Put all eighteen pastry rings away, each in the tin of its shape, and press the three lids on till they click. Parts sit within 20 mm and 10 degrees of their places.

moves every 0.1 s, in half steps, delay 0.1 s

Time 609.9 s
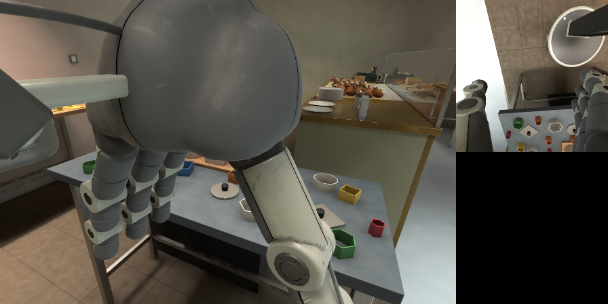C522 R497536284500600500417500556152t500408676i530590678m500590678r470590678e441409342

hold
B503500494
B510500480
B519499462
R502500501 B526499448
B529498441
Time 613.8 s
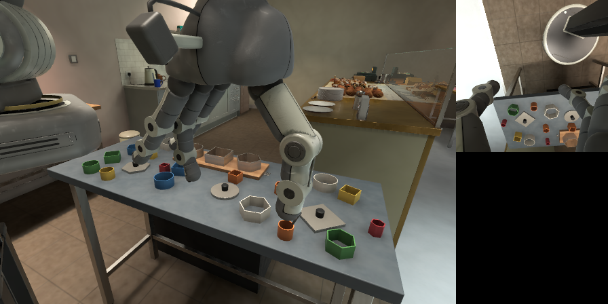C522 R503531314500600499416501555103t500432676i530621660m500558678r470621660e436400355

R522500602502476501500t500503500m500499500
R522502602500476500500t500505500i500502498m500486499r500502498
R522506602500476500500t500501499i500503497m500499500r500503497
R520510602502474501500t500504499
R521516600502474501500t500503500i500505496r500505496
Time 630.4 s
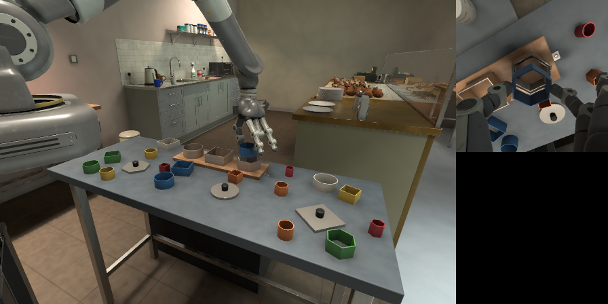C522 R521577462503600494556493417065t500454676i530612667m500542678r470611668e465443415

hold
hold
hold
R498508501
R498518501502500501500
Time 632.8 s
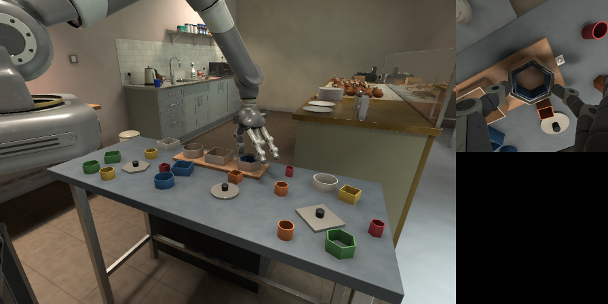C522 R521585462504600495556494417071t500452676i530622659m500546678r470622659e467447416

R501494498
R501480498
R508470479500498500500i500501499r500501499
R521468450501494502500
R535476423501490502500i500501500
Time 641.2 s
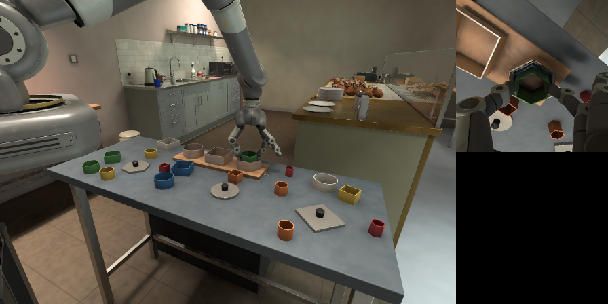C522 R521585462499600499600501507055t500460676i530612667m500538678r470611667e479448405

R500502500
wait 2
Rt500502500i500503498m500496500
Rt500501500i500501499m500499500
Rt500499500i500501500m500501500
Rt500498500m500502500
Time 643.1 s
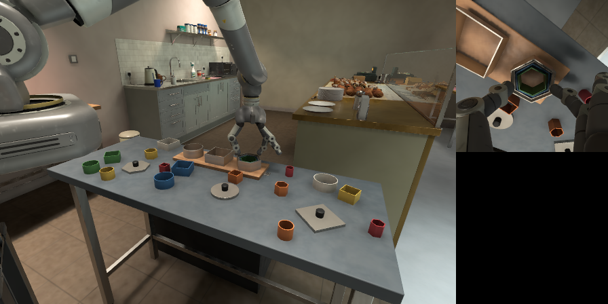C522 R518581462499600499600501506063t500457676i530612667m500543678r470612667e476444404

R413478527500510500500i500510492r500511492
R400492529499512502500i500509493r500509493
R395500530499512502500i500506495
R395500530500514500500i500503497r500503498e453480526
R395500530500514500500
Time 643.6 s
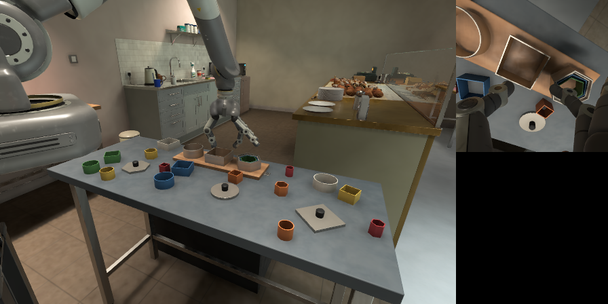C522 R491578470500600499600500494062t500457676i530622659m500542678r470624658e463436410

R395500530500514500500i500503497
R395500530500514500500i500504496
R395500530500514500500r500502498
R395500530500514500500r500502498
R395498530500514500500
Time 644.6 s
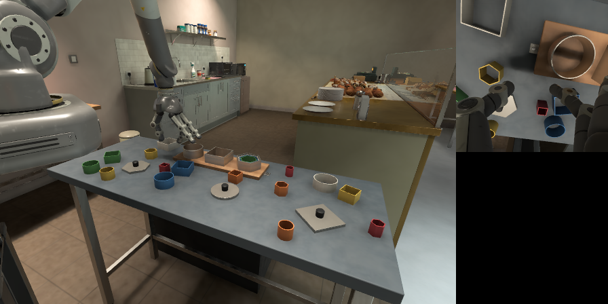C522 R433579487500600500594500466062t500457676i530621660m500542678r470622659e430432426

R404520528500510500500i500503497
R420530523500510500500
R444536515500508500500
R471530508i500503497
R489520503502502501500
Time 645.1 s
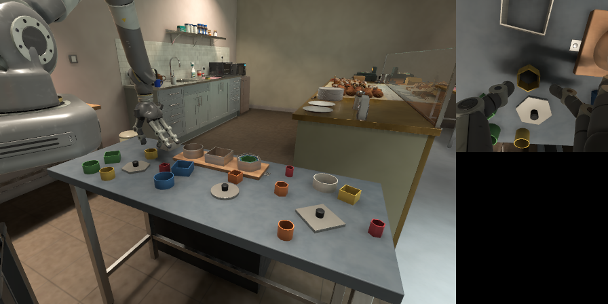C522 R415587492500600499591500459062t500456676i530620661m500542678r470622659e418439433

R498512499i500503497
Ri500503497
Ri500503497
Ri500503497
R500500500t500503500i500507494m500497500r500502498
R498508499i500507494m500496500r500501499
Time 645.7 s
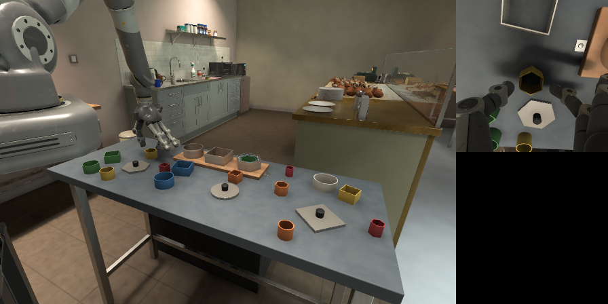C522 R414588492500600500591500458062t500457676i530617664m500542678r470622659e418440434

R498516499i500508493m500497500r500502498
R500522500t500503499i500504497m500496499r500502498
R500522500t500501500i500504496m500499500r500505496
R500516500
R502510501i500502498r500503497
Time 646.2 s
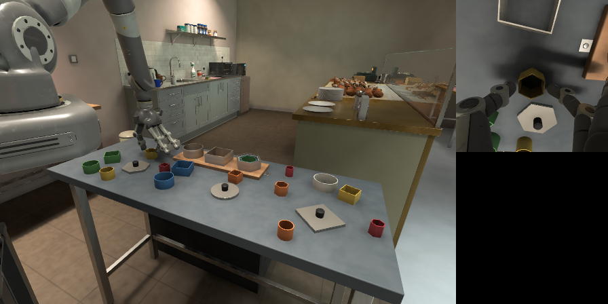C522 R414593492500600500591500458055t500460676i530623658m500537678r470623659e418443436

Rm500501500
hold
hold
Rt500504500m500496500
Rt500505500
Rt500505500m500496500
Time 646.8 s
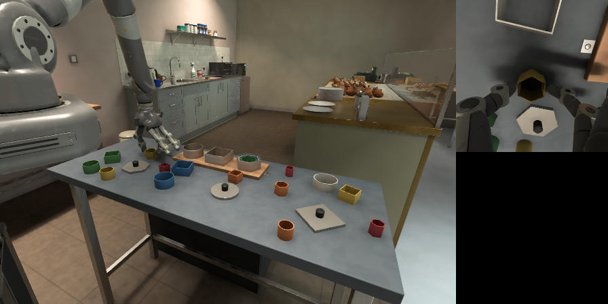C522 R414594493500600500591500458053t500461676i530625657m500537678r470624657e418444436

Rt500505500m500496500
Rt500505500m500496500
Rt500501500m500499500
Rt500503499i500496503m500496499r500497503
Ri500493506r500493506
R500498500t500504499i500493506m500494499
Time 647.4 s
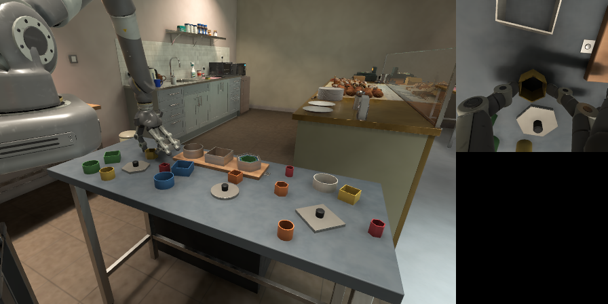C522 R414594493500600500591500458046t500465676i530623658m500534678r470624658e418444436

R500488500i500493505
R501472498i500492506r500495504
R506448495m500495499r500495504
R516428494500496500500
R543426488500492500500
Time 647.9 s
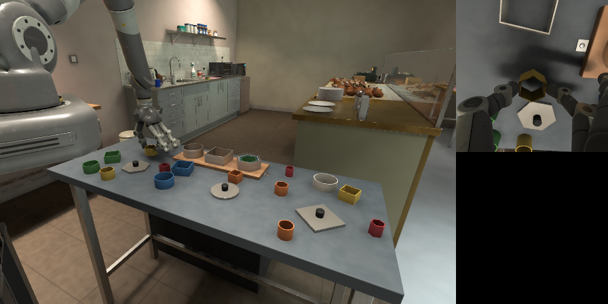C522 R415586492500600500591500459045t500465676i530612666m500534678r470615665e418436431

R570436481499490502500e550458458
R589456474498490501500e561470464
R598474472498488499500e559482469
R598488470500486500500
R600496471500486500500
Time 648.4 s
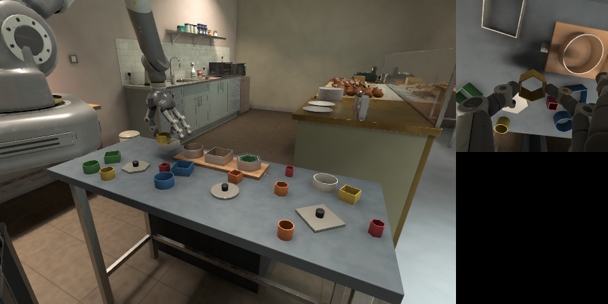C522 R437573486500600500595500468045t500465676i530612667m500534678r470613666e433428421

R602498472498488499500
R602500472498488499500i500499501
R600500471500486500500
R601500469500486500500
R603500470500486500500
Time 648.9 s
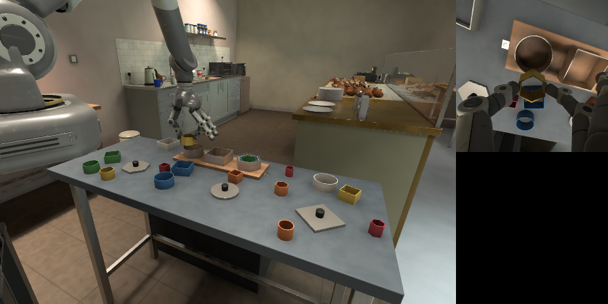C522 R465572478500600500598500481045t500465676i530611668m500534678r470613666e448429415

R600500471500486500500
R600500471500486500500
R601500469500488500500
R603500470501488498500
R602502472501488498500e554522472
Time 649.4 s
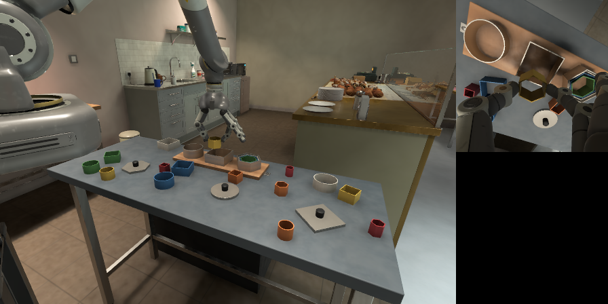C522 R493572469499600500600501494045t500465676i530611668m500534678r470613666e463433408

R598504472500488500500
R594508471500488500500
R580514477501490498500
R561520483501494498500
R534522489
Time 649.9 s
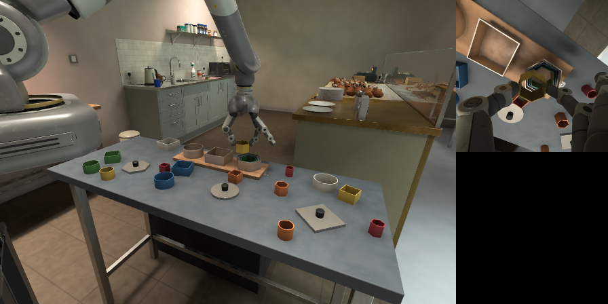C522 R518575462500600500600500505045t500465676i530611668m500534678r470613666e475441402

R516518494500498500500
R504508499
hold
hold
hold
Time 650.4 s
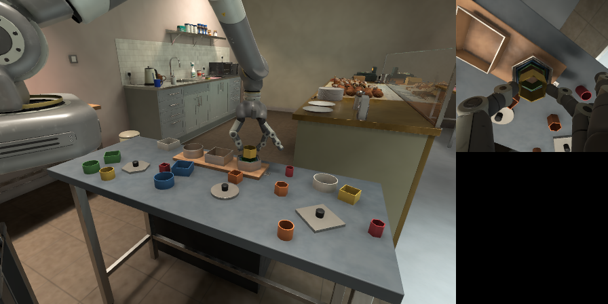C522 R521578461499600500600501507045t500465676i530611668m500534678r470613666e477443402

R498510501499498498500
R496520501499496498500
R496526501501496498500
R500526500
R500520500501498498500
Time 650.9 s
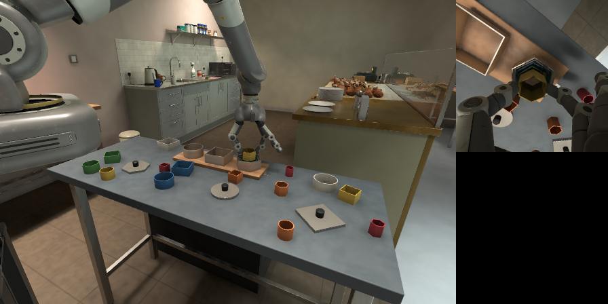C522 R520582462501600500600499509045t500465676i530611668m500534678r470613666e477446404

R500512500
R498506499
hold
hold
hold
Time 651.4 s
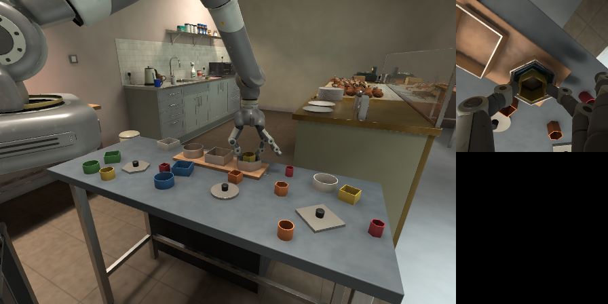C522 R520585462502600500600498510046t500465676i530611668m500534678r470613666e477447405

Rt500502499m500496499
Rt500501500m500499500
Rt500499500m500501500
Rt500498500m500502500
Rt500497500m500503500
Rm500502500
hold
Rt500497500m500499500
Rm500499500
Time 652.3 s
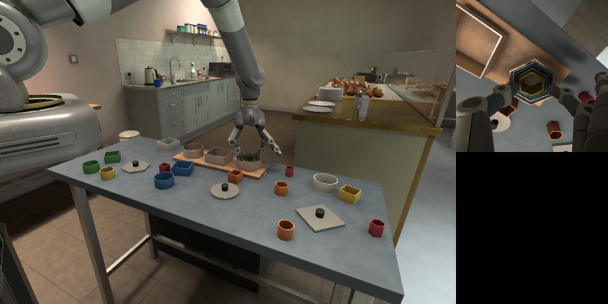C522 R521585462502600500600498510050t500464676i530611668m500537678r470613666e477447405

hold
Rt500498500i500502499r500501499
Rt500499500i500508494r500506495
Ri500510492r500509493
R500498500r500509493
R501488498i500507494r500506495
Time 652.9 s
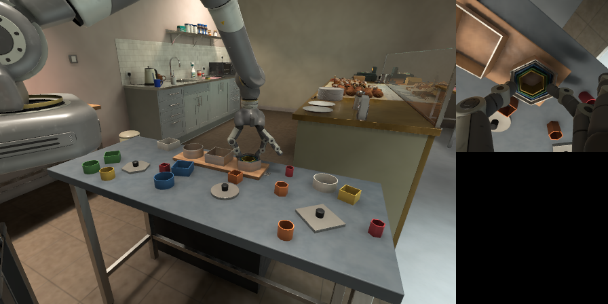C522 R520585462502600500600498510052t500461676i530618662m500536678r470620661e477446405

R505478491499502502500r500503497
R521478464499510502500i500503497
R539484437500520500500i500502498r500503497
R548490420500530500500
R550496415499534502500
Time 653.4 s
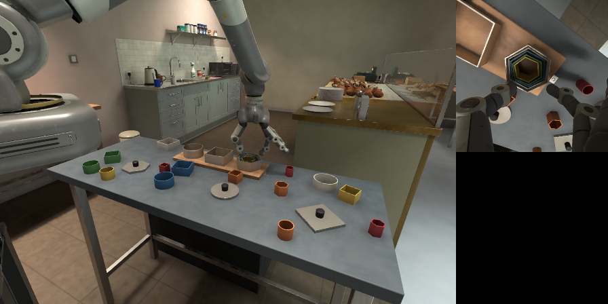C522 R526580452501600500600499499052t500461676i530624657m500536678r470621660e479442398

R549500417501536502500
R549504417500538500500e522498454
R548508416500536500500e523502459
R546512420499534502500
R539522432499530502500
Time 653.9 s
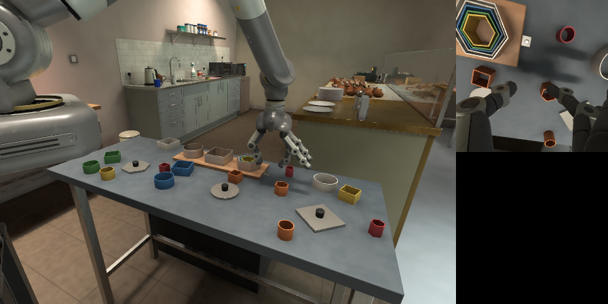C522 R540581429500600500594500465052t500461676i530624657m500536678r470622659e485442387

R530532448500522500500
R519528470501514498500
R508520488500508500500
R501510496
hold
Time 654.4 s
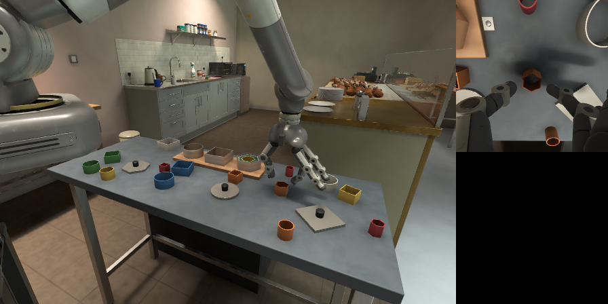C522 R545588419499600500587501450052t500461676i530624657m500536678r470622659e489446385

hold
hold
R499508502t500503500m500497500r500503498
R501518502501500498500i500499501m500496499r500501499
R500524500i500501500m500498500r500502498
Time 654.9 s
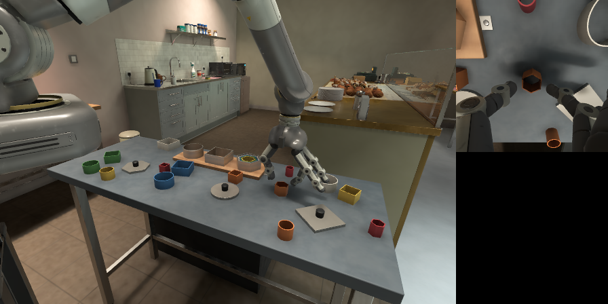C522 R545590419500600500587500450049t500462676i530624657m500534678r470623658e489447385

R500522500t500502499i500499501m500496499r500499500
R500516500t500500501i500500499m500501500r500501499
R500510500t500501500m500501500
R500506500i500503497m500501501
Ri500503497
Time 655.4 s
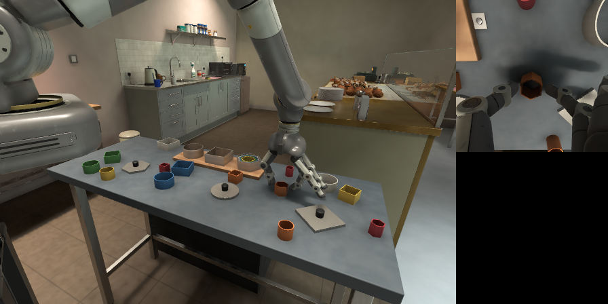C522 R545594419500600500587500450047t500464676i530620661m500534678r470625657e490450386

Ri500503497
hold
Rt500504500i500505495m500495500
Rt500505500m500494500
hold
Rt500505500m500495500
Rt500501500m500499500
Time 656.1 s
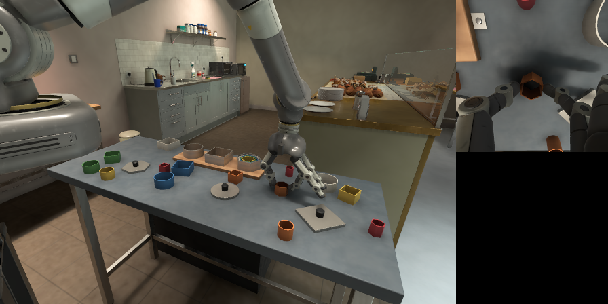C522 R545594419500600500587500450037t500469676i530619662m500528679r470625657e490450386

Rt500502499i500505496m500495498r500498502
R500498500i500502498r500493506
R500488500t500503499i500499500m500494498r500493506
R499474502i500498502m500495499r500493506
R496452505498498499500r500494504
R490436512498494499500i500502498r500496503
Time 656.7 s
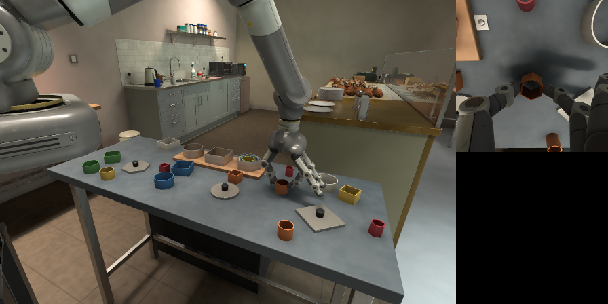C522 R545590419500600500587500450036t500468676i530615665m500527678r470617663e488446386

R479434536500484500500
R466444559500474500500i500501499r500497502
R457462575500470500500e475480520
R452478584499468502500
R452492584499466502500
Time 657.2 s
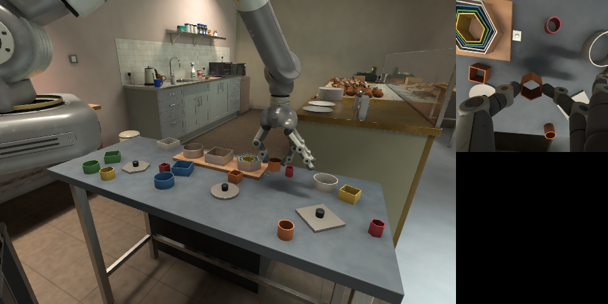C522 R537576433501600500595499469036t500468676i530613667m500527678r470612667e480438390

R452498586500466500500
R452502584500468500500
R454504580500470500500
R462506566500476500500
R471510550500484500500
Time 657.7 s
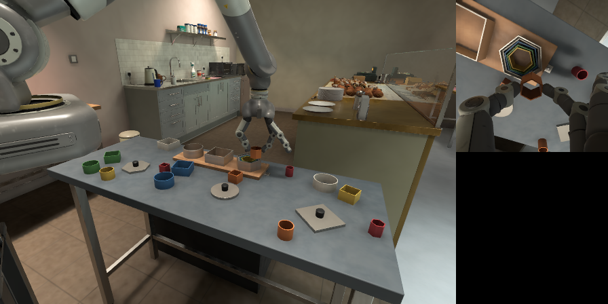C522 R524576456500600500600500499036t500468676i530613667m500527678r470611667e476441401

R483512530502490501500
R491512516502494501500
R496508505
hold
R500500500
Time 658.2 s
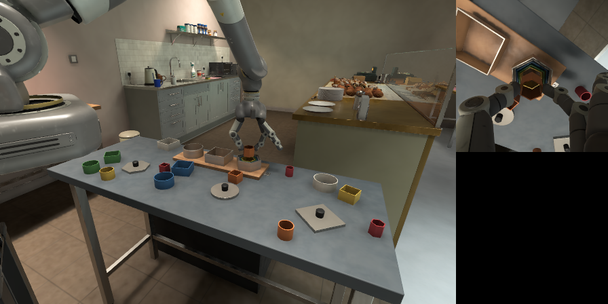C522 R521578462500600500600500506036t500468676i530613667m500527678r470611667e476443403

hold
hold
R500510500500496500500
R500520500499494502500
R502528501499494502500
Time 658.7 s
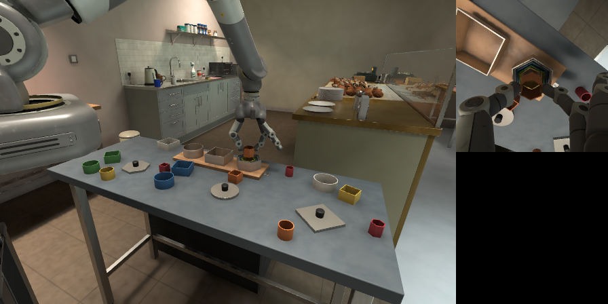C522 R521580462500600500600500508036t500468676i530613667m500527678r470611667e477445404

R502528501500494500500
R501522498500496500500
R498512499
R500504500
hold
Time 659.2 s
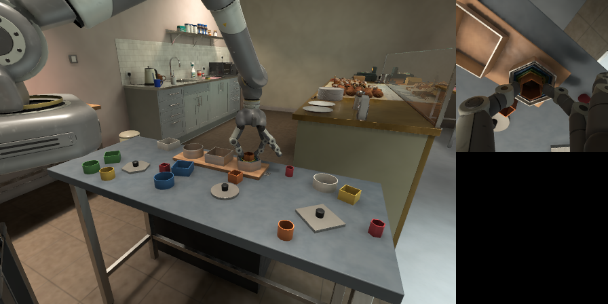C522 R521585462499600500599501512036t500468676i530613667m500527678r470611667e478448405

hold
Ri500503498m500497500
Rt500501500i500501499m500499500
Rt500499500i500501500m500501500
Rt500497500m500502499
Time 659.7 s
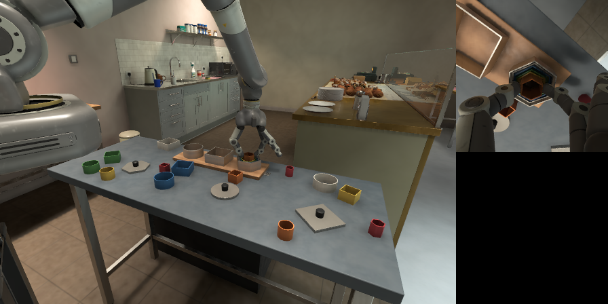C522 R521585462499600500599501511037t500468676i530612667m500528678r470611667e478448405

Ri500501499
Ri500499501m500501500
Rt500500501i500503498m500503500r500504497
Rt500501500i500507494r500509494
Ri500508494m500502500r500510492
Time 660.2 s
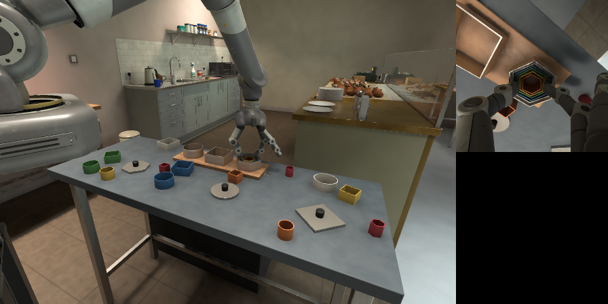C522 R521585462499600500599501511042t500466676i530615666m500531678r470615665e478448405

Ri500505496r500508493
Ri500505496r500505495
Rt500499500i500505496r500504497
R501488498i500505496
R504476495i500505496e502486486
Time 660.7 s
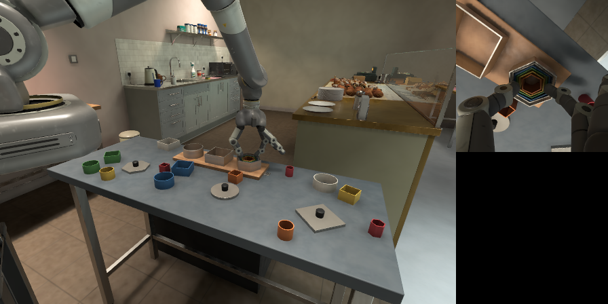C522 R521585462499600500599501512042t500466676i530621661m500532678r470625657e478448404

R519466476i500504496
R539466453500498500500
R555476433500496500500
R564490423
R567498420499496502500
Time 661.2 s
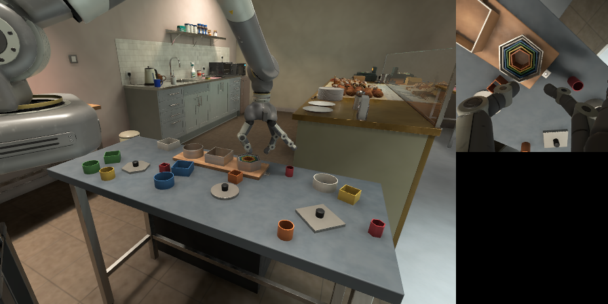C522 R532578448500600500599500513043t500466676i530624657m500532678r470625657e482443394

R567500420
R568500418500496500500
R567500420
R567500420498496499500
R567500420498496499500e527518452
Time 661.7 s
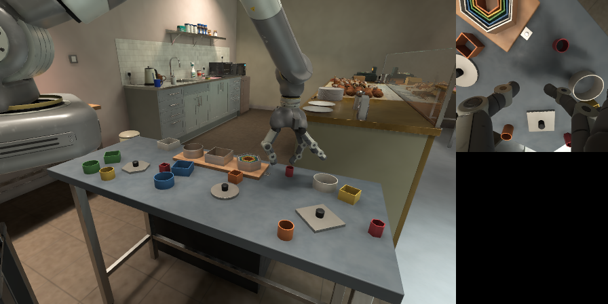C522 R551578426499600500598501517043t500466676i530625657m500532678r470625657e490446381

R567500420501496498500
R568500418501496498500
R567500420500496500500
R567502422500496500500
R567500420500496500500
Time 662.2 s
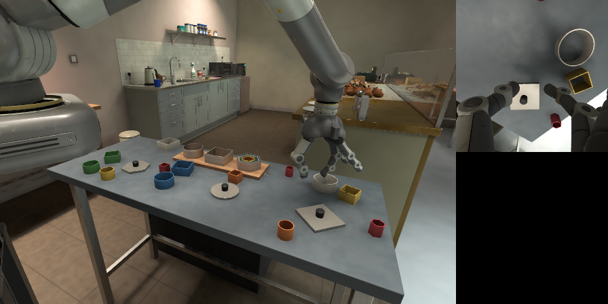C522 R570578404499600500598501521043t500466676i530625657m500532678r470625657e497453369

R568502418501496498500
R567506420499496498500
R567510420498496499500
R566516424500496500500
R561522426
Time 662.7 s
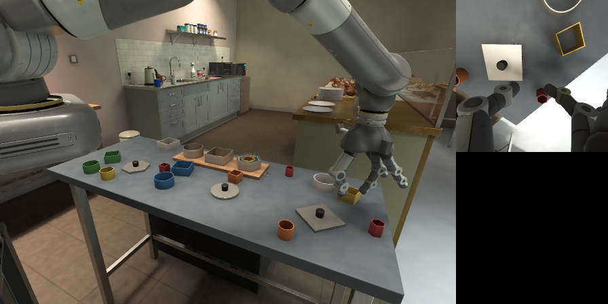C522 R588580382499600500597501525043t500466676i530625657m500532678r470625657e503467360

R548530441501498498500
R535536460
R519532478499498498500
R507522492
R502510499
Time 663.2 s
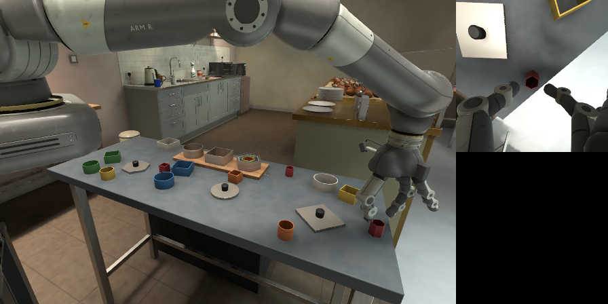C522 R596588371499600500596501527043t500466676i530625657m500532678r470625657e506482357

hold
hold
hold
R500506500t500501500m500499500
R500516500t500503499i500496504m500496499r500498502
R499522502t500501500i500500501m500499500r500500499
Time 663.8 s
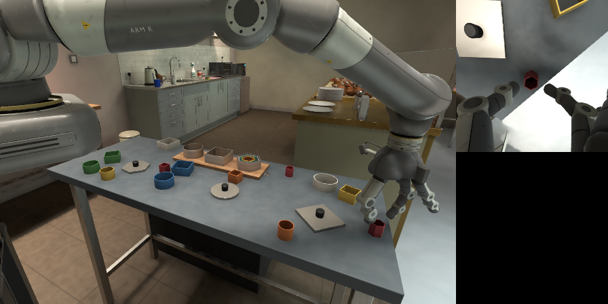C522 R597589371500600500596500527042t500466676i530625657m500531678r470625657e506483357

R499522502t500503499i500496503m500496499r500498501
R500518500t500502501i500501499m500499501r500501498
R500510500t500502500i500501499m500497500r500503498
R500504500i500505495m500500501r500506495
Ri500505496
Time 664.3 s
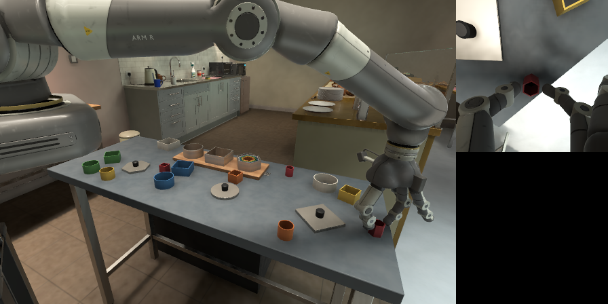C522 R597594372500600500596500527036t500469676i530621661m500528678r470621660e507486358

hold
Ri500503497
Rt500503500i500503497m500496500
Rt500504500m500495500
Rm500495500
Rt500504501m500495500
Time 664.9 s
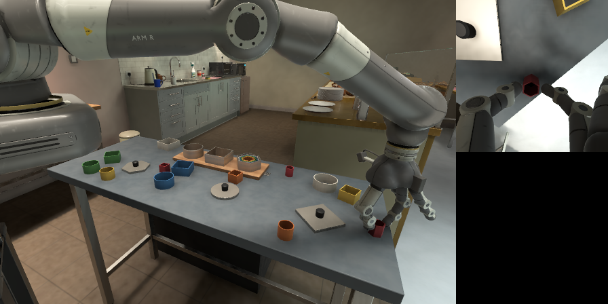C522 R597594372500600500596500527030t500471675i530621660m500525678r470624657e507486358

Rt500504501m500496500
Rt500499500m500499499
Rt500502499i500502498m500495498r500498501
Ri500499500r500496504
R500498500t500504499i500498501m500494499r500495504
R500486500i500499501m500495499r500492506
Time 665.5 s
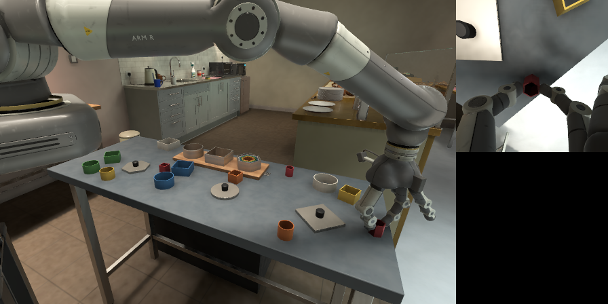C522 R597594372500600500596500527026t500473676i530618663m500522678r470622659e507486358

R498470499i500501499
R494444505500502500500r500493505
R487422517e490430493
R467422540500504500500i500498501r500496503e481410501
R449438560500504500500i500496503
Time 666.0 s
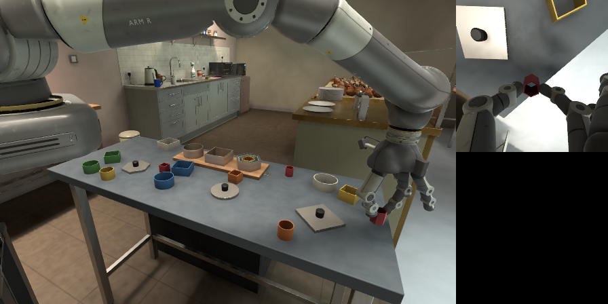C522 R594580374500600500597500526026t500473676i530617664m500522678r470613666e504470357

R436458577499504502500
R430476584499506502500i500496503
R429490586
R430496584502504501500
R429498586502506501500
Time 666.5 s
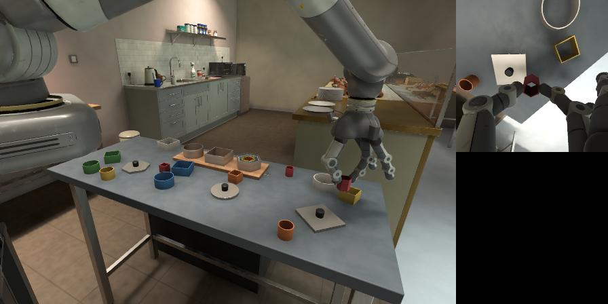C522 R576572396501600500598499522026t500473676i530612667m500522678r470611668e496451366

R429498586499506502500
R429500586499506502500e478474539
R430500584499506502500
R430500584502506501500
R429500586502504501500
